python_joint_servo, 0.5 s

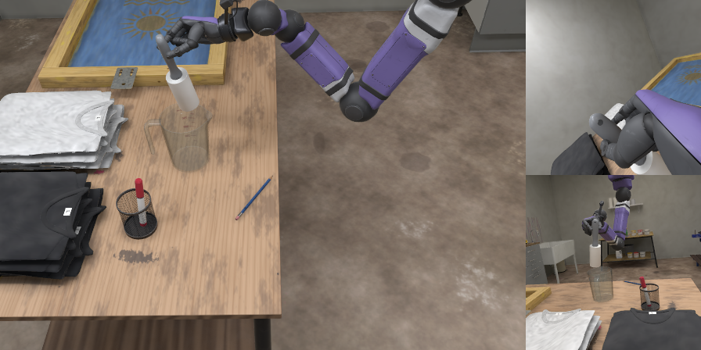R joints 24 17 123 -45 -60 110, 587 -78 1212, 75 55 -37, 59 -81 1, 8, tips 15 27 122, 15 69 123, 7 33 70, -8 29 64, -17 31 57. Torso joints 364. Base. Camera 350 974 1879, 2 -70 -72, -100 0 -3
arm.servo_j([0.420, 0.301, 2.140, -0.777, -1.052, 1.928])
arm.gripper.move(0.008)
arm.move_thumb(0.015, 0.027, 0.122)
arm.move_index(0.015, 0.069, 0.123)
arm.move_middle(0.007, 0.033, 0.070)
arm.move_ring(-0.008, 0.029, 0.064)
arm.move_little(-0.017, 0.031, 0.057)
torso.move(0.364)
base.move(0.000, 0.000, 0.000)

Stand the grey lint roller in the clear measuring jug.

arm.servo_j([0.328, 0.166, 2.037, -0.426, -0.875, 1.611])
arm.gripper.move(0.000)
arm.move_thumb(0.016, 0.038, 0.119)
arm.move_index(0.016, 0.060, 0.121)
arm.move_ring(-0.008, 0.029, 0.063)
